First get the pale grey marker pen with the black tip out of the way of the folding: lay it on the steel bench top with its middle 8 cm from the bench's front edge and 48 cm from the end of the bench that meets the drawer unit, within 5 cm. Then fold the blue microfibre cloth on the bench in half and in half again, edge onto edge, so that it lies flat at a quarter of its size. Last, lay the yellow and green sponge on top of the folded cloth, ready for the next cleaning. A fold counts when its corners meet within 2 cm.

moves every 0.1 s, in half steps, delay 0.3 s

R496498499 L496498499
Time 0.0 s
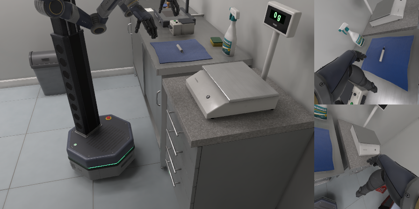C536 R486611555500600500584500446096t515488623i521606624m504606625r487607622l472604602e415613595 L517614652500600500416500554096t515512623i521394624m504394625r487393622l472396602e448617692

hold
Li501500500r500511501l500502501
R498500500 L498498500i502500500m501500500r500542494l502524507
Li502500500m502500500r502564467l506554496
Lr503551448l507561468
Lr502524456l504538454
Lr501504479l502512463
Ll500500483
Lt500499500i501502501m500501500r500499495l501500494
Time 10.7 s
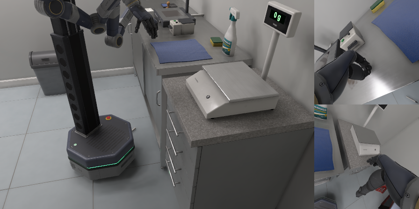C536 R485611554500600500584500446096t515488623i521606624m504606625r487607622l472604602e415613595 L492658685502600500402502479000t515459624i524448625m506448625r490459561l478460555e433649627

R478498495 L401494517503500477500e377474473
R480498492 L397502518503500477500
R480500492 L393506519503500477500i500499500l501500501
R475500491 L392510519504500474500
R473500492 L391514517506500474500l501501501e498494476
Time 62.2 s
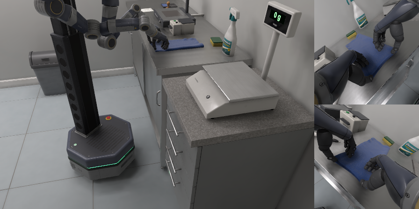C536 R503660624494597523587494549036t515522624i521572625m504573625r488573621l472575609e408620594 L495660649509597476402513514036t515479624i521428625m504428625r488427622l473425609e422646615

Rt500503500i500496500m500496500r500497500l501495500 Lt499497500i500503500m500503500r500504500l500504500
R498502500t500504500i500495500m500495500r500496500l501494500 L500502500t500496500m500504500r500505500l500505500
R500502502i500495500r500496500l500494500 L504500499i500504500m500504500r500505500l500505500
R502502501t499504500i500495500m500495500r500496500l500495500 L503500497t500496500i500503500m500504500r500505500l500505500
R502502501i500495500m500495500r500496500l500495500 L503500497i500504500m500504500r500505500l500505500
R502502501t499503500i500495500m500496500r499496501l500495500 L504500499t499497500m500504500r500505500l500505500
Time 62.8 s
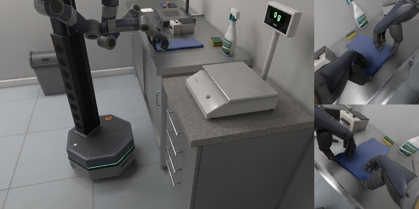C536 R503660624495597523587493549030t516524624i521569625m504569625r488570621l473570609e408620594 L495660649509597476402513514030t516475624i521431625m504430625r488430622l473429609e422646615

R502502501t500504500i500495500m500495500r499496501l500496500 L504500499t499496500i500503500m500504500r500505500l500505500
R502502501t500504500i500495500m500495500r500496500l500496500 L503500497i500504500m500504500r500505500l500505500
R502502501t500504500i500494500m500496500r500495500l500496500 L504500499t500496500m500504500r500505500l500505500
R502504501t500504500i500494500m500495500r500495500l500496500 L504500499t500496500i500504500m500504500r500505500l500505500
R502504501t500504500i500494500m500495500r500496500l500496500 L504502499t500496500i500504500m500504500r500505500l500505500
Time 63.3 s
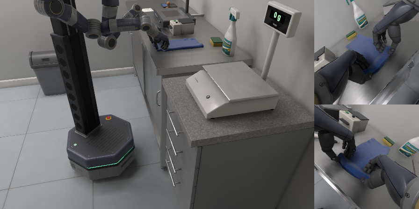C536 R504660625494597523587493549018t515529624i521561626m504563625r487563622l472563609e409620594 L497660649509597476402513514020t515471624i521436625m504437625r488437622l472436609e422647616

R502502501t500505500i500494499r500495500l500496500 L504502499t500496500m500504501r500505500l500505500
R502504501t499505500i500493499m500495500r500495500l500495500 L503500497t500495500i501504500m500503501r500505500l500505500
R502504501t499506500i500494499m500495500l500495500 L503502497t500495500i501504501m500504501r500505500l500505500
R502504501i500494499m500495500r500495500l500495500 L504502499t500494500i500504500m500505500r500506500l500505500
Rt499503499i500494499m500495500r500495500l501495500 Lt500493499i500506500m500505500r500506500l501505500
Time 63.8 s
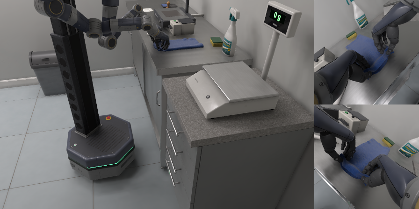C536 R506660626495597523587493549008t516532625i521554626m504556625r488556621l472556609e411619594 L499660648509597476402513514009t515466625i521441625m504443625r488444622l472444609e422647617

Rm500494500r500495500 Lt500496499i500507499m500506500r500506499
Rm500494499r500495500 Li500507499m500506500r500505499
R496502499t500512497i499497499m500498498 L498500499i500508498m500501499
R496484499t501521494i498493497m500497497 L496484499t500485496i499506498m500503498
R495464497500502500500t502528490i498489495m500496496 L496464499t501476493i498509496m501505497
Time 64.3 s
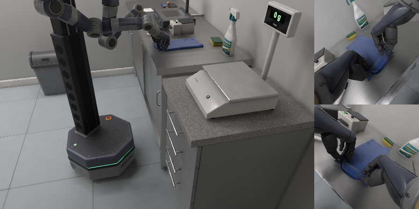C536 R507660626495597523587493549005t515530626i522549625m504551626r488550622l473549609e412618594 L500660648509597476402513514005t515467626i522447626m504448626r488450622l473451609e423647618

R496450499t502528490i498488495m500494497 L498450499t502470489i498512495m501508496
R496450501 L496452499500502500500
R498468500 L496470499
Ri499486494
R498498499
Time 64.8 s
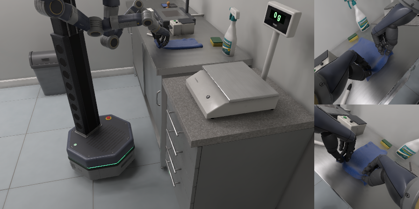C536 R507652626495597523587493548002t515535625i521551626m503552626r488547622l473549609e411617595 L500652648509597476402512514002t515464626i521448626m504448626r488453621l473452609e425648621

hold
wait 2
R491470498503500495500e493492512 L492470500499498494500
R487440497506502490500 L485438499497496486500
R483420496507504488500 L481420498498496482500
R481414496507504486500 L481414496498496482500
